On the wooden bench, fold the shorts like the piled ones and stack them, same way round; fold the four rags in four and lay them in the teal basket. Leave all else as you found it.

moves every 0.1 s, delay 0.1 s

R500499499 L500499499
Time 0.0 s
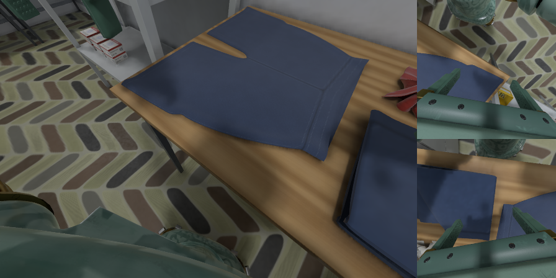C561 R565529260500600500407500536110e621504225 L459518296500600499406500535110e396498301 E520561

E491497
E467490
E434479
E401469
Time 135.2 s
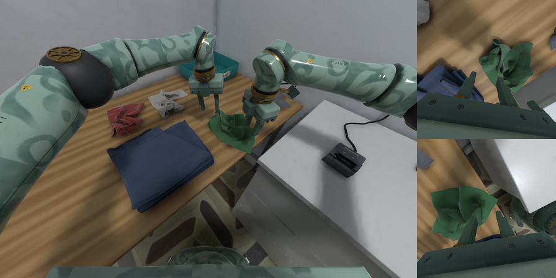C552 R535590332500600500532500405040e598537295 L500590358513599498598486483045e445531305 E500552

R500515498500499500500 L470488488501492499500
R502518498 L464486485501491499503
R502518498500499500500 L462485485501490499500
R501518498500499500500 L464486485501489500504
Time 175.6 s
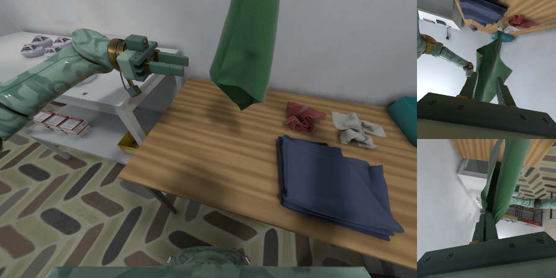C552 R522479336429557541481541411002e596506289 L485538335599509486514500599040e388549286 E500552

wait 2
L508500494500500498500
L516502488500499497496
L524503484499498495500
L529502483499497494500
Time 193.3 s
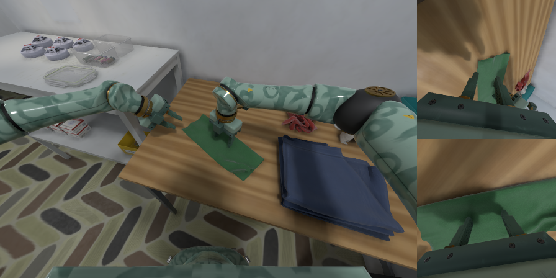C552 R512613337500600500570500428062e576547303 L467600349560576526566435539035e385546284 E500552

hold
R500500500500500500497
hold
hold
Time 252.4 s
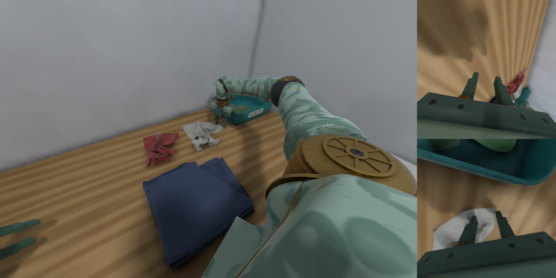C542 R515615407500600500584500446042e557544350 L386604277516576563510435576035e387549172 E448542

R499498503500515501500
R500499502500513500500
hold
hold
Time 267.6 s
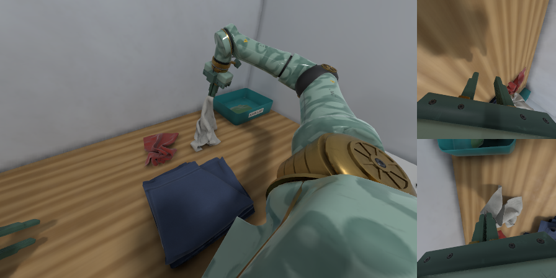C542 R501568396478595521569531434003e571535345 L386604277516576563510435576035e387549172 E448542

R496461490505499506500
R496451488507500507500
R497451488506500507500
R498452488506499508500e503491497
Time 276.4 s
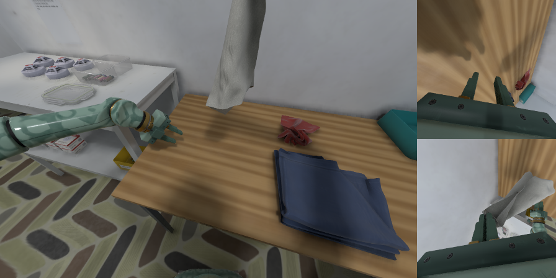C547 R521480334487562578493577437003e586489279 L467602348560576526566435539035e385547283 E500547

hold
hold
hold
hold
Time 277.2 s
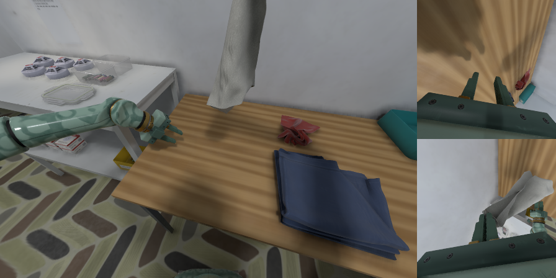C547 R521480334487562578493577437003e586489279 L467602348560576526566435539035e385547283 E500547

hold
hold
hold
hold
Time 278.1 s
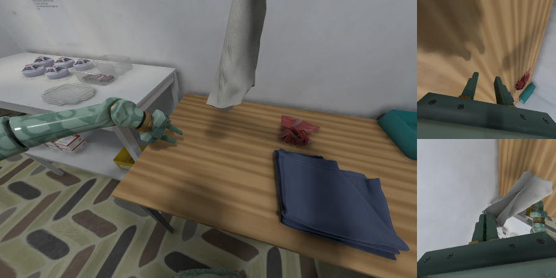C547 R521480334487562578493577437003e586489279 L467602348560576526566435539035e385547283 E500547

L506473492494495491500
L507467490492493489500
L507466490491493488500
L508468490491494487500
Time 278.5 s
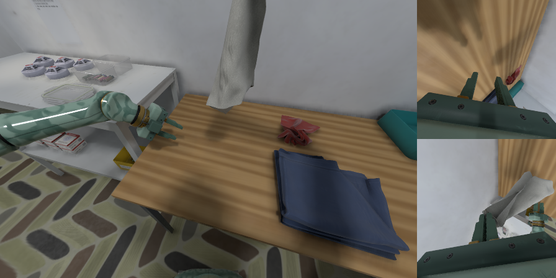C547 R521480334487562578493577437003e586489279 L470591345567570524554432549038e382546280 E500547

L506470491490495488500
L505474492489496489500
L504475493487497489500
L504477493486499490500
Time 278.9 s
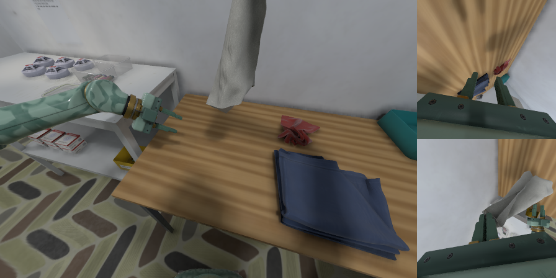C547 R521480334487562578493577437003e586489279 L472578341577561520537432563038e380545278 E500547

L504477493486500490500
L505478493486500490500
L504479493486500490500
L504479493486500490500
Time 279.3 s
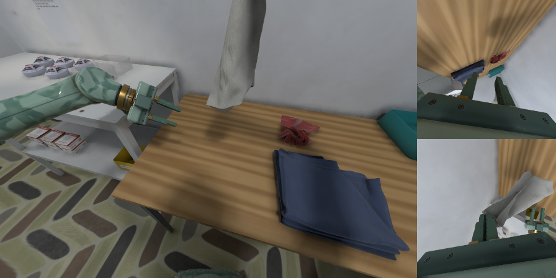C547 R521480334487562578493577437003e586489279 L474569338585552509526442577038e380545279 E500547

L503480493487499490500
L503480494486499490500
L503481494486500490500
L503483494487500490500
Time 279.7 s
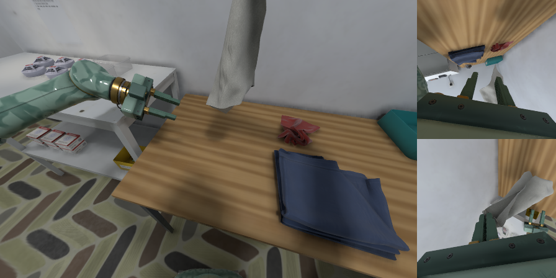C547 R521480334487562578493577437003e586489279 L475560335592539501518457588038e380546279 E500547

L503484494486500490500
L502486495486500491500
L502487496486499491500
L502488495486499490500
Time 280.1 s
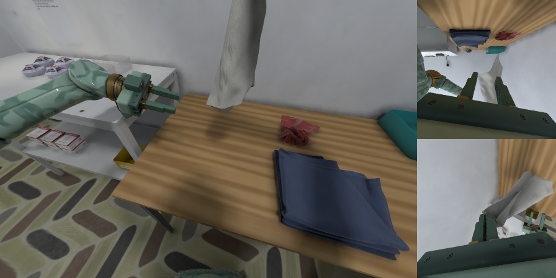C547 R521480334487562578493577437003e586489279 L477553333597525494513474596038e381549279 E500547

L501489495486499490500
L500491496487500490500
L500494497490500492500e499504498
L500497498493500494500
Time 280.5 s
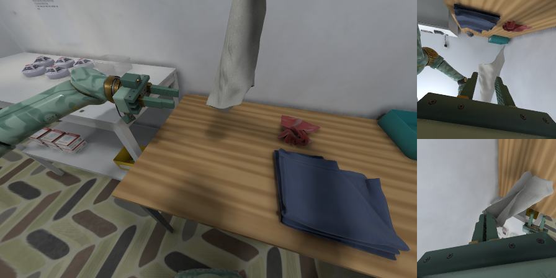C547 R521480334487562578493577437003e586489279 L477548332599509491509493599038e381552278 E500547

L500498499496500497500
hold
hold
R500500498500497500500 L501500499
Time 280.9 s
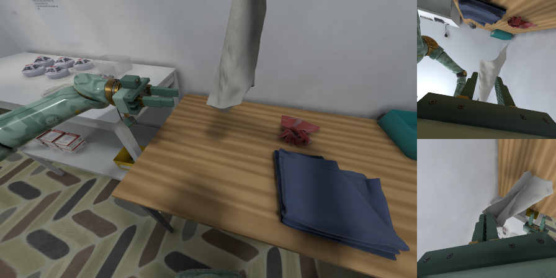C547 R521480334487562578493577437003e586489279 L477547331600503491509500600038e380553278 E500547

R500500496499494499500 L502499499500501500500
R500501495499490499500 L503499498
R499502495498487499500 L504500498500502500500
R499502494498486499500 L504500498500502500500
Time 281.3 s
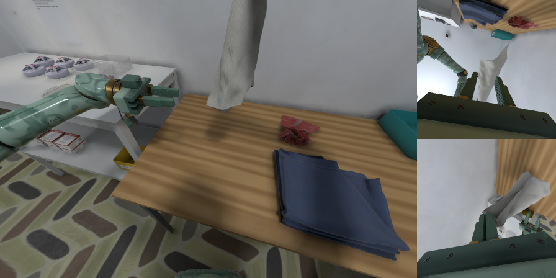C547 R521481333481563576500577436003e588490280 L478547331599503490510500600038e381553278 E500547

R499501493498486499500 L503499499500502500500
R499502493498485499500 L503499499500502500500
R499502493498486499500 L503500498501503500500
R499502494498486499500 L503500499
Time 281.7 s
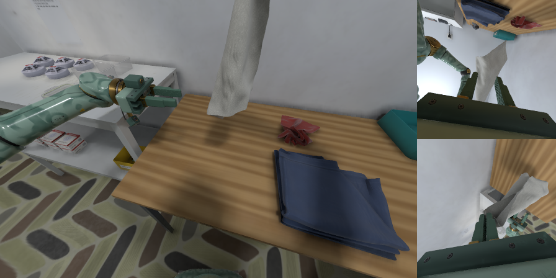C547 R520482331466565568515575435003e592494281 L479547331599503487513500599038e382553280 E500547

R499501494498486499500 L503499499500502500500
R499501494498486499500 L504499498500502500500
R499502494498486498500 L504499498500502500500
R499502494498486498500 L503500499500502500500
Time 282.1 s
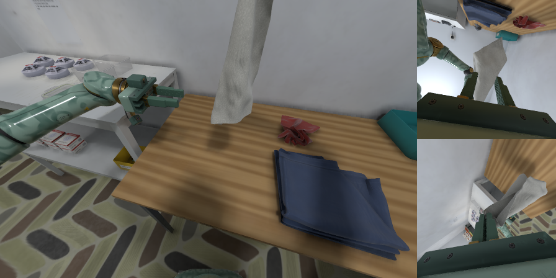C547 R520482328454568557530573438003e594498283 L481547330599503484516500599038e384553281 E500547

R499501494498486499500 L503500499500502500500
R499502493498486499500 L503499498500502500500
R499502493498486499500 L503499498500502500500
R499502494499486499500 L503500498500503500500
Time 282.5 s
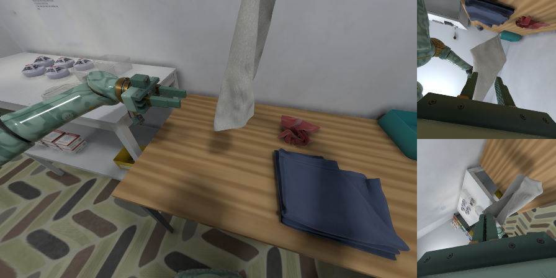C547 R519483326444570544544570444003e594500284 L482547330598503481519500598038e385553283 E500547

R499502494499486499500 L504500498
R499502494499486498500 L504499499500502500500
R499501494499486497500 L503499498500502500500
R499501494500486497500 L503499498500502500500
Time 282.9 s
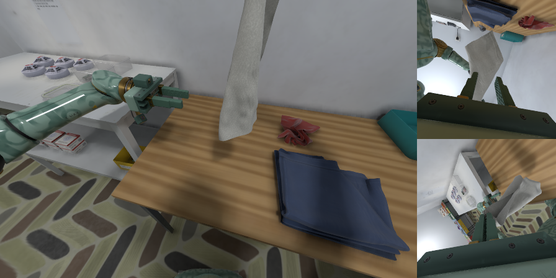C547 R519484323438572530557568454003e594501285 L483547329597503477523500597038e387553284 E500547

R499502494500486498500 L503499499500502500500
R499502494500486498500 L504499499500502500500
R499502494499486498500 L503500499500502500500
R499502493500486497500 L503500498500503500500
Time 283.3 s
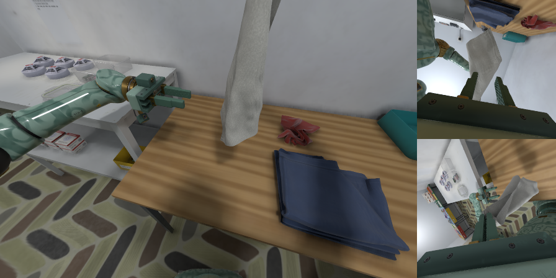C547 R519485321435574517567566467003e592500285 L485547329597503474526500597038e389553286 E500547

R500502494500486497500 L503499498
R500502494500486498500 L504499498500502500500
R499502494500486498500 L503500498500502500500
R499502494500486497500 L503500499500502500500
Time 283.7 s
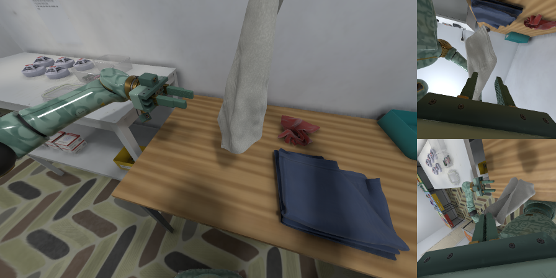C547 R518486319436577502575564483003e590499286 L486547329596503471529500596038e391553287 E500547

R499501494500486497500 L503500499500502500500
R499502494500486498500 L503499498500503500500
R500502494500486498500 L503499498
R500502493499486497500 L504499499501502500500
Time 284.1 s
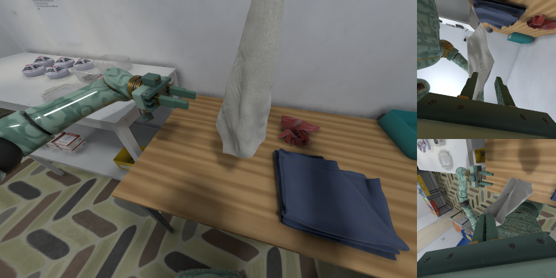C547 R518487316439579489579561499003e586497286 L488547328594503467533500594038e393553289 E500547

R499501493500486497500 L503499498500502500500
R499501495500489498500 L503499498500502500500
R500501497500492499500
hold
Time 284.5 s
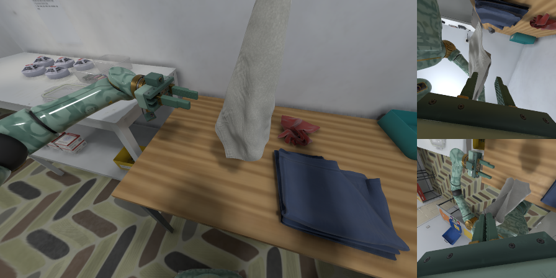C547 R518488314445581477580558515003e581493286 L489547328593503465535500594038e395553290 E500547

hold
R500499498
hold
hold
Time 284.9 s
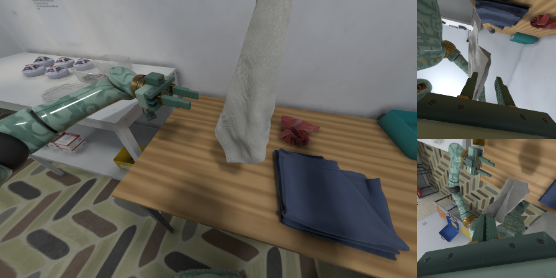C547 R518488314446581475579558518003e581493285 L489547328593503464536500593038e395553290 E500547

hold
hold
hold
hold
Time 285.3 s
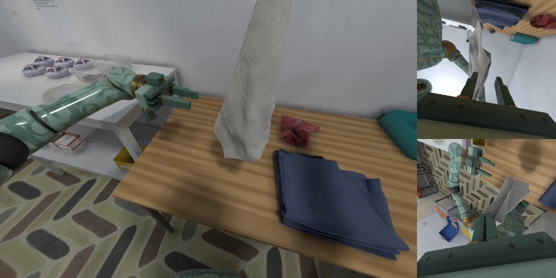C547 R518488314446581475579558518003e581493285 L489547328593503464536500593038e395553290 E500547

hold
hold
hold
hold
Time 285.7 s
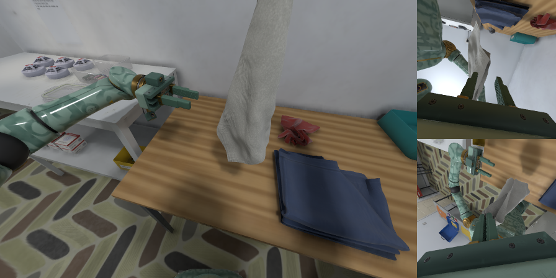C547 R518488314446581475579558518003e581493285 L489547328593503464536500593038e395553290 E500547

hold
hold
hold
hold
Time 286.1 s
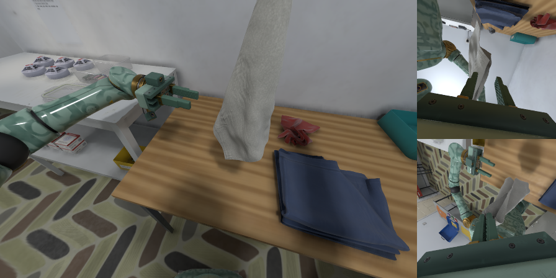C547 R518488314446581475579558518003e581493285 L489547328593503464536500593038e395553290 E500547

hold
hold
hold
hold
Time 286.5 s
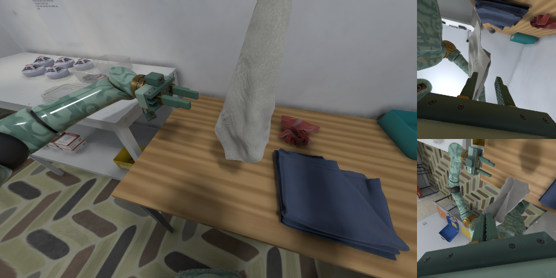C547 R518488314446581475579558518003e581493285 L489547328593503464536500593038e395553290 E500547

hold
hold
R500501499500498500500 L502501499500502500497
R501503499500496500500 L504503500500503500500
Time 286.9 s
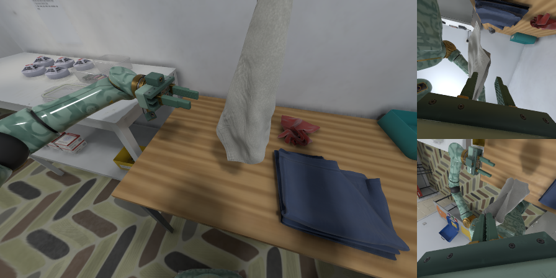C547 R518488314446581475579558518003e581493285 L489547328593503464536500593038e395553290 E500547

R501505499500494500500 L507505500500505501500
R501506498500493500500 L508506500500506501500
R501507498500493499500 L509506500500506500500
R501507498500493499500 L508506500500506500500
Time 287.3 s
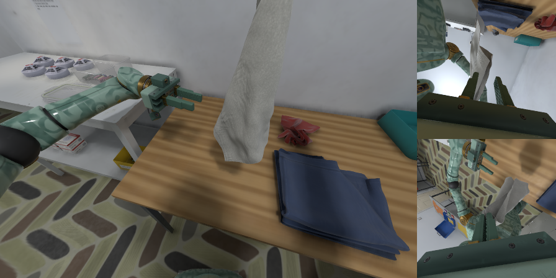C547 R518490314448581471578558524003e580493286 L492549328591504458542500591035e399553293 E500547

R500506498500492500500 L508506500500507500500
R501507498500492500500 L509507500500507500497
R501507498500493500500 L509507500500506500500
R501506498500493500500 L509506500501506500500
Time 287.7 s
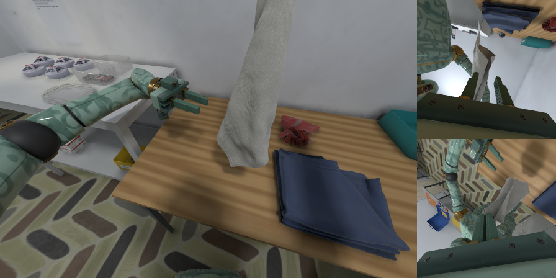C547 R518494313452581466575558533003e579494286 L495552329586503449551500586032e407553297 E500547

R501506498500492500500 L508506500501507500500
R501507498500492500500 L508507499500507500500
R500507498500493500500 L509507500500506500500
R500506498500493500500 L509506500500506500500
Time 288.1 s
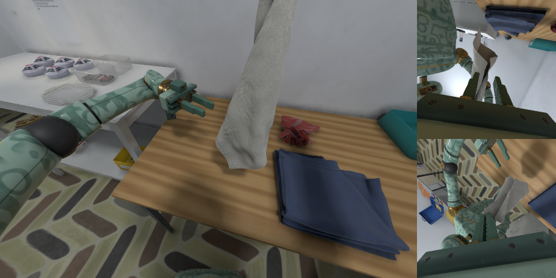C547 R518497313457581460570558542003e578494287 L499556329580503440560500580032e419553301 E500547

R501505498500494499500 L507504499500505500500
R501504498500495499500 L505503499500504501500
hold
hold
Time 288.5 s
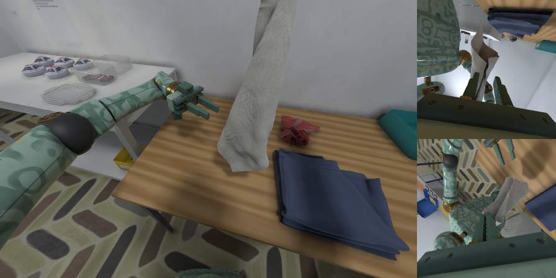C547 R518500312461581456566558548003e577493287 L502558329575504434566500575032e425552302 E500547

hold
hold
hold
hold
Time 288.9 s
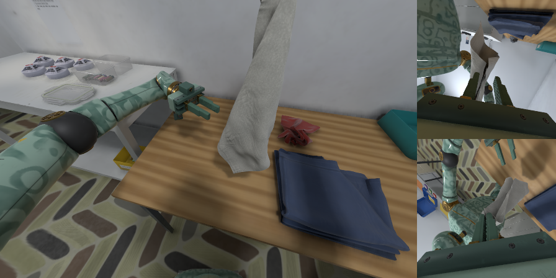C547 R519499312461581456566558548003e577493287 L502558329575504434566500575032e425552302 E500547

hold
hold
hold
hold
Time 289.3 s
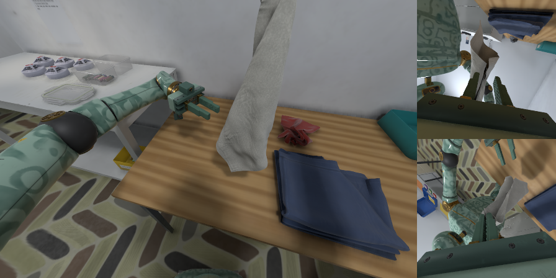C547 R519499312461581456566558548003e577493287 L502558329575504434566500575032e425552302 E500547

hold
hold
hold
hold
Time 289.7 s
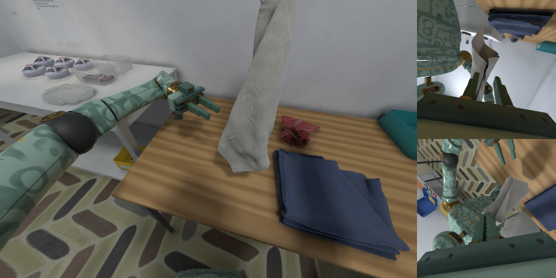C547 R519499312461581456566558548003e577493287 L502558329575504434566500575032e425552302 E500547

hold
hold
hold
hold
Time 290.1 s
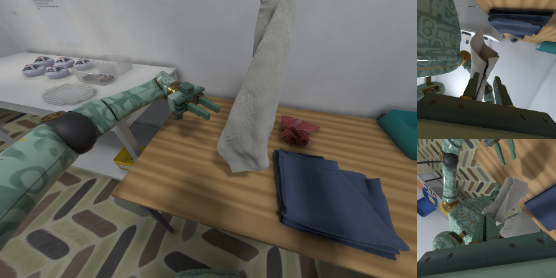C547 R519499312461581456566558548003e577493287 L502558329575504434566500575032e425552302 E500547

hold
hold
hold
L501501498500497499497
L502502497500493499500
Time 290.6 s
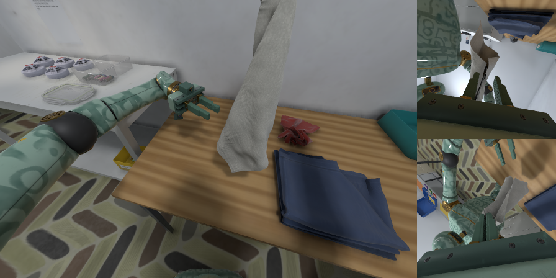C547 R519499312461581456566558548003e577493287 L502558329576504435565500576031e425552302 E500547

L503502496500489500500
L504502494500486500500
L504502493500484499500
L504502494500484499497
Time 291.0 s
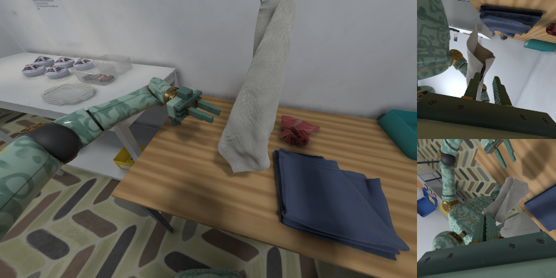C547 R519499312461581456566558548003e577493287 L504559327588503452548500588029e410558297 E500547

L504502494500485500500
L504502494500485500500
L504503494500484499500
L504503494500484499500
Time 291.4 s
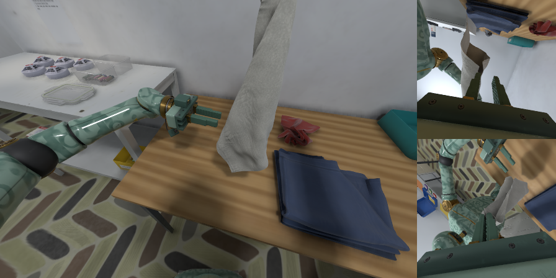C547 R519499312461581456566558548003e577493287 L506561325595503470530500595026e402561292 E500547

L505502494500485499500
L505502494500485499500
L503502495500488500500
L502501496500491500500
